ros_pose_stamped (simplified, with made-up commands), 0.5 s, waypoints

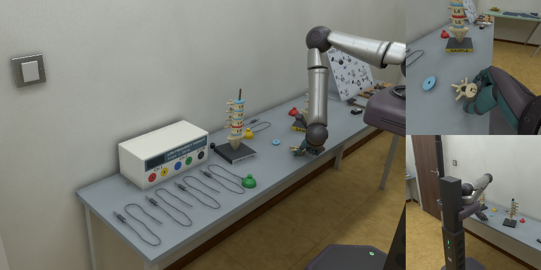R 397 46 18, 53 -5 -85, -8 -100 0, 39, tips 15 10 125, 15 84 125, 6 44 74, -10 40 66, -21 39 60. Base. Camera -308 1357 817, 62 -63 -46, -70 -72 4
pose: {position: {x: 0.3974, y: 0.0455, z: 0.0178}, orientation: {x: 0.960, y: -0.038, z: 0.276, w: 0.013}}
gripper: {position: 0.0388}
thumb: {thumb_x: 0.0152, thumb_y: 0.0099, thumb_z: 0.1246}
index: {index_x: 0.0152, index_y: 0.0836, index_z: 0.1253}
middle: {middle_x: 0.0064, middle_y: 0.0437, middle_z: 0.0742}
ring: {ring_x: -0.0099, ring_y: 0.0402, ring_z: 0.0659}
little: {little_x: -0.0214, little_y: 0.0392, little_z: 0.0597}
base: {forward: 0.0000, left: 0.0000, turn_left: 0.000}

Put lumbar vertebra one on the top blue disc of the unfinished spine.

pose: {position: {x: 0.3972, y: 0.0457, z: 0.0178}, orientation: {x: 0.960, y: -0.039, z: 0.276, w: 0.012}}
gripper: {position: 0.0091}
thumb: {thumb_x: 0.0153, thumb_y: 0.0272, thumb_z: 0.1247}
index: {index_x: 0.0152, index_y: 0.0689, index_z: 0.1254}
middle: {middle_x: 0.0064, middle_y: 0.0437, middle_z: 0.0739}
ring: {ring_x: -0.0100, ring_y: 0.0402, ring_z: 0.0657}
little: {little_x: -0.0208, little_y: 0.0391, little_z: 0.0589}
base: {forward: -0.0001, left: -0.0004, turn_left: 0.000}
